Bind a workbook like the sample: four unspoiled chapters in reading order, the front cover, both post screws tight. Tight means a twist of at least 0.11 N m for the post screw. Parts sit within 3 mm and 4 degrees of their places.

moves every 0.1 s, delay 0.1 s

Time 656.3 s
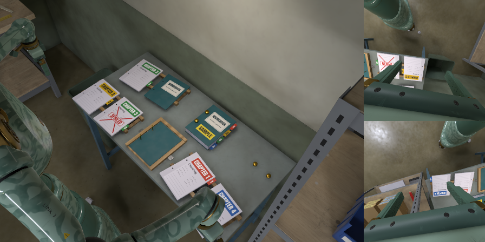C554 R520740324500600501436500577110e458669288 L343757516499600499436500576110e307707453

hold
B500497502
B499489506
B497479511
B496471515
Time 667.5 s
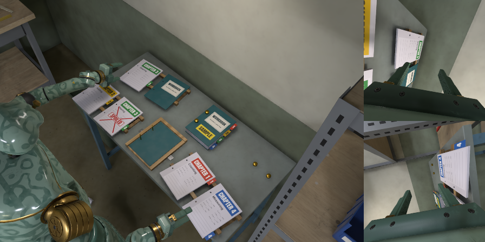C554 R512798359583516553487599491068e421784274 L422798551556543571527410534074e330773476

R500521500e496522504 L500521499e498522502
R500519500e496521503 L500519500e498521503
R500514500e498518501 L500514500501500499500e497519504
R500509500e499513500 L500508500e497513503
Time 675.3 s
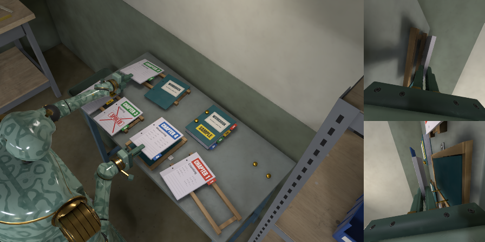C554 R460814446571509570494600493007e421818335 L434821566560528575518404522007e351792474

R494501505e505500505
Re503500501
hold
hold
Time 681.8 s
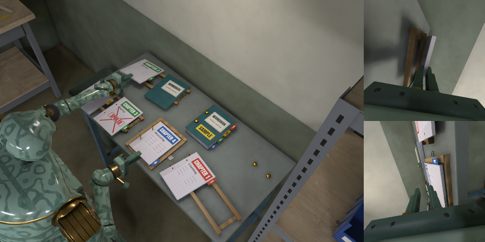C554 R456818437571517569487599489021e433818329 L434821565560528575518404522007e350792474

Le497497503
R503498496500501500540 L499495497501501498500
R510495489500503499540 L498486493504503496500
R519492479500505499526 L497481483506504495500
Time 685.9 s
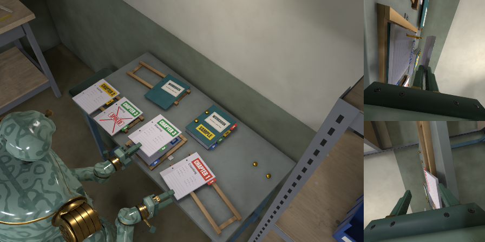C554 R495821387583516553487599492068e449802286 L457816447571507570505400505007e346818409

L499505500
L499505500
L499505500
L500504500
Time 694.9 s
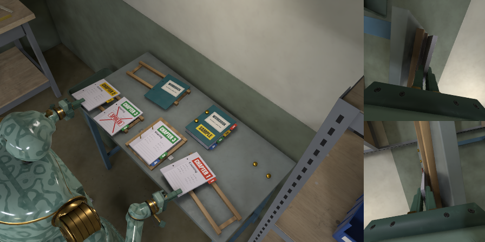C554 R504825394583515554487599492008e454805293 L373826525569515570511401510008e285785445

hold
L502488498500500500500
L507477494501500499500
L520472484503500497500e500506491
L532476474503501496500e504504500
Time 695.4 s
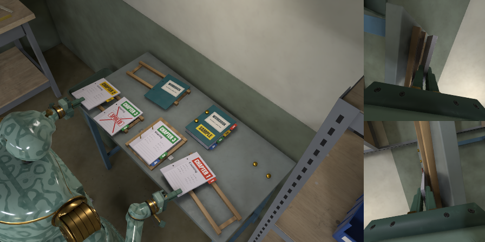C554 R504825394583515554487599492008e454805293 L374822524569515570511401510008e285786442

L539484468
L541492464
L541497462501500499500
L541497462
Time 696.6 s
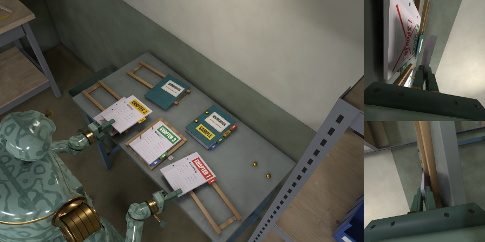C554 R504825394583515554487599492008e454804293 L423816480570510571507401507008e313810434

L540498463
L540499463e539511479
L539500463e539508480
L537500465501501499500
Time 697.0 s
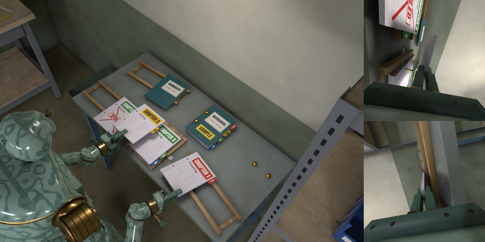C554 R504825394583515554487599492008e454804293 L440815465570509571507400506008e330817424

L531502470
L524503477
L518504482
L514503486
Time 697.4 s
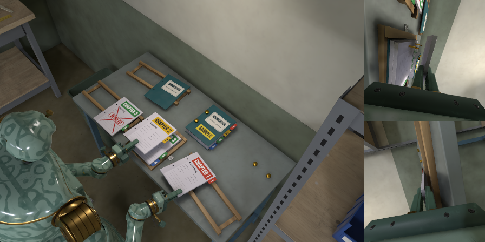C554 R504825394583515554487599492008e454804293 L454816452570509571506400506008e343819416

L507502491500500499500
hold
hold
hold
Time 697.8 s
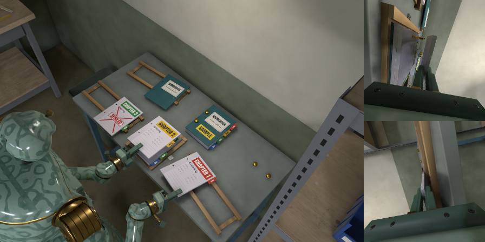C554 R504825394583515554487599492008e454804293 L458818448570508570506400506008e347818413

L500499500
hold
L501500501
L502501502501501500500
L502503502
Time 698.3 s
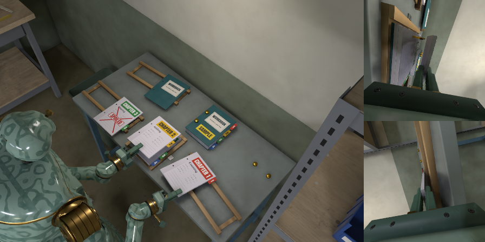C554 R504825394583515554487599492008e454804293 L458818448571509570506400506008e347818413

L501504502501500500500
L500504501
L500504500
L500504499
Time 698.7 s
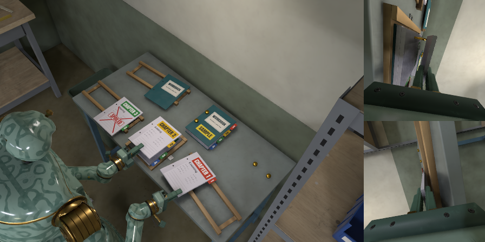C554 R504825394583515554487599492008e454804293 L459820449571509570507400505008e348818414

L500504500
L500504500
L500504500
L500504500
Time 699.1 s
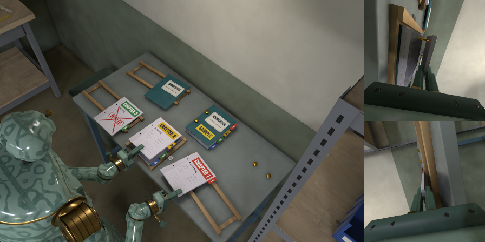C554 R504825394583515554487599492008e454804293 L459822449571508570507400505008e348818414

L500504500
L500504500
L500505500
L500505500
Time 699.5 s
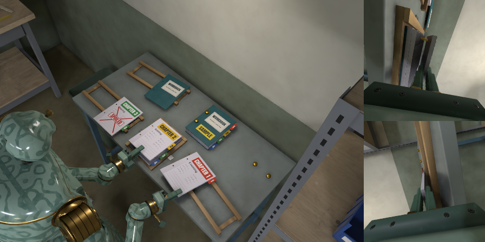C554 R504825394583515554487599492008e454804293 L459824449571508570507400505008e348818414

L500505500
R500500500500500500500 L500499500500500500500
hold
hold
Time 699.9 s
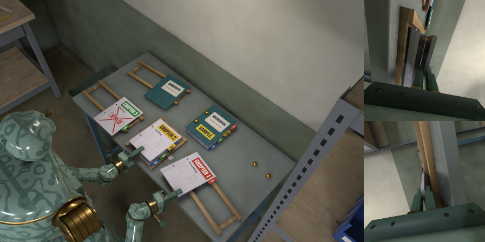C554 R504825394583515554487599492008e454804293 L459825449570508571507400505008e348818414

hold
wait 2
L499499500500501499500
L499498500499501499500
L499497500499501500500
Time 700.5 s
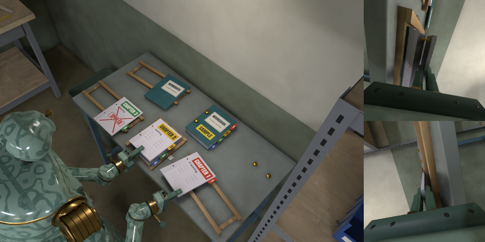C554 R504825394583515554487599492008e454804293 L459825449571508570507400505008e348818414

L499499500
L499502500
L499504500
L500504500
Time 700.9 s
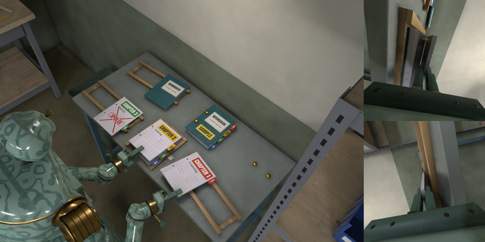C554 R504825394583515554487599492008e454804293 L458825449571509570507400506008e347818415

hold
hold
hold
L500499500499500501510
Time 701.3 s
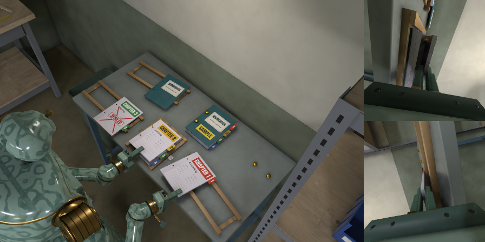C554 R504825394583515554487599492008e454804293 L458826449571509570507400506008e347818415

L500499499498500502506
L499500495495500504500
L497500491493500506500
L494499484494500506500
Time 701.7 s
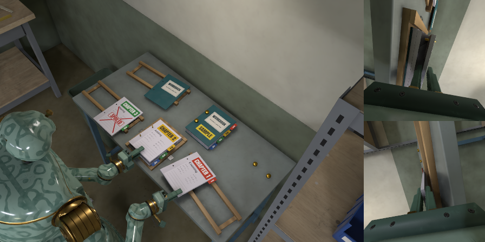C554 R504825394583515554487599492008e454804293 L458826448570516569511401511014e347818413

L492498480496500504500
L490495484
L489491493501500499500
L486489504503500497500
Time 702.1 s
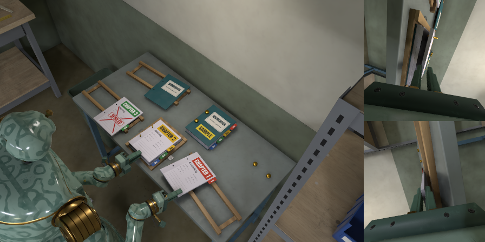C554 R504825394583515554487599492008e454804293 L455825441570522568516403516014e345818407

L485489510504500496500
L489493509503500497500
hold
hold
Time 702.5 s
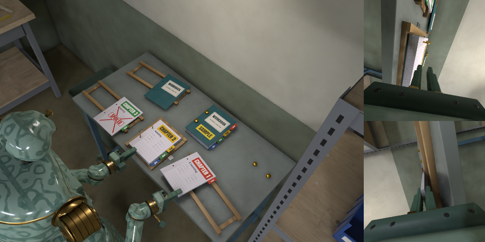C554 R504825394583515554487599492008e454804293 L450821444571517569512401511014e340818409

hold
R498487502500497498500 L493493508500500500540
R495475506500494496500 L485486516499499500540
R486468518501492494500 L477482526499499501540
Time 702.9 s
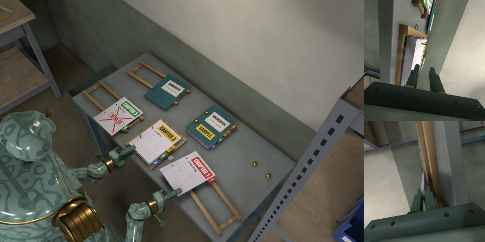C554 R504822395581514556489599491008e454804293 L448819446570517569512401511041e339818410

R477471530502492494500 L473481533499498501523e479498519
R470480539502493495500 L470482539
R467491542502494496500 L470485542499498501500
R465497543502495497500e488520537 L470488543499498501500
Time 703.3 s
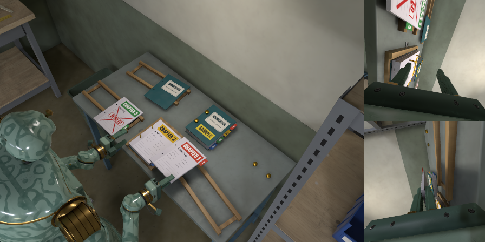C554 R494812408576508565497600492008e456806298 L437812461569519570513402513076e330817417

R464498543501496497500e487518539 L474489543499498501500
R465499542501496498500e485515539 L491491542499498501500
R467500540501497498500e485512537 L511492540498497501500
R472502533501497499500 L530496534498497502500
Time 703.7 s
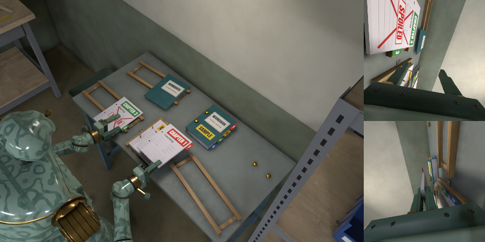C554 R479812425573504569501600493008e450814314 L430808479567521572514402515077e323815429

R478504525501498499500 L542498528499497502500
R482505519 L547498525499498501500
R486505514 L547498524499498501500
R492502508501499500500 L546499524498498502500
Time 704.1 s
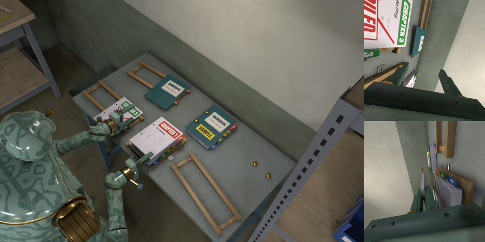C554 R470814436571503570502600493008e444817325 L447807491563524574515403518077e342816437

L547499524498498502500
L544500523499498501500
L538502521499499501500
L530507520499499501500
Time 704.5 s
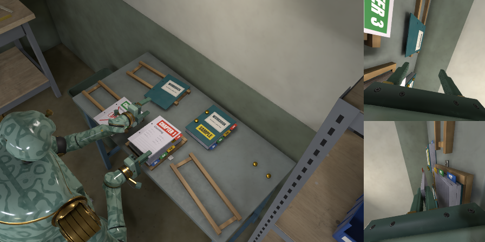C554 R469814437571503571502600493008e443817327 L466807502560526575516404521077e363811442

L525512520
L521516520
L519517520
L515515517
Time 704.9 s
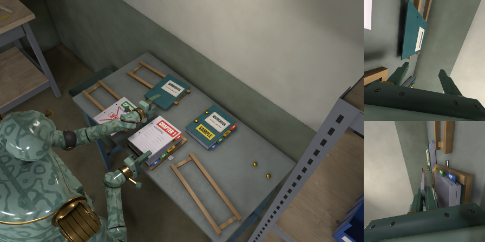C554 R469814437571503571502600493008e443817327 L476813511559527576517404522077e374805447

L511512512
L506507506
hold
hold
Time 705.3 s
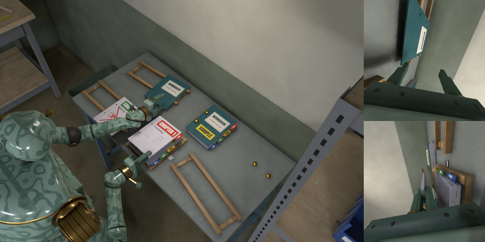C554 R469814437571503571502600493008e443817327 L480817516560527576517404522077e379801449

hold
L500500499
R499501501502500499500
R499503502
R500504501
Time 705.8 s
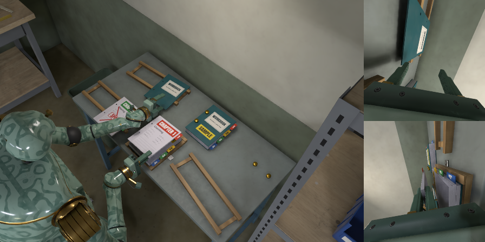C554 R469815437571502571503600494008e443817327 L480817516560527575517404522077e379801449

R500504500
R500504499
R499504500
R500504500
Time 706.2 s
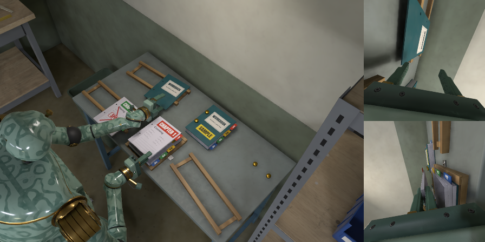C554 R469817437571502571503600494008e443817327 L480817516560527575517404522077e379801449

R500503500
R500503499
R499504499
R499505500
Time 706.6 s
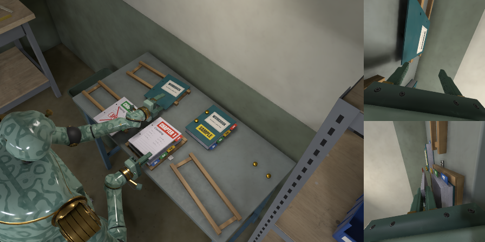C554 R469819438571502571503600494008e442817327 L480817516560527575517404522077e379801449

R500504500
R500503500
R500503499
hold
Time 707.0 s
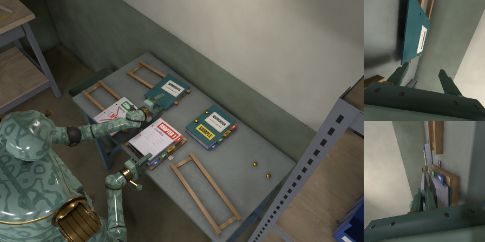C554 R469821438571502571503600494008e442817327 L480817516560527575517404522077e379801449

R500500500
hold
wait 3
R499498499
hold
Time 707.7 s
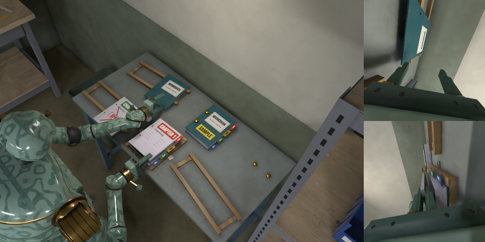C554 R469822438571502571503600494008e442817327 L480817516560527575517404522077e379801449

hold
hold
R500499500500500500510 L500499500500500500528
R500498499501500500506
R503498495
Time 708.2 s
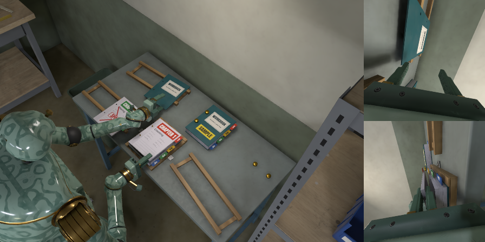C554 R469821438571502571503600494018e442817327 L480817516560527575517404522082e379801449

R507499490
R511499486
R511499484
R507496484499501500500
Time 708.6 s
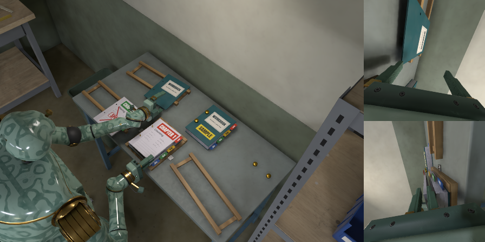C554 R472821434571502571503600495014e444816324 L480817516560527575517404522105e379801449

R502490485498501502500
R499483484496500504500e504497486
R499479484494500505500
R499485490496500504500
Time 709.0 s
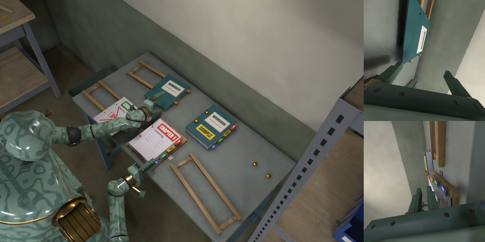C554 R474818429571505570500600493014e446815317 L480817516560527575517404522105e379801449

R500494497
R500499500
hold
hold
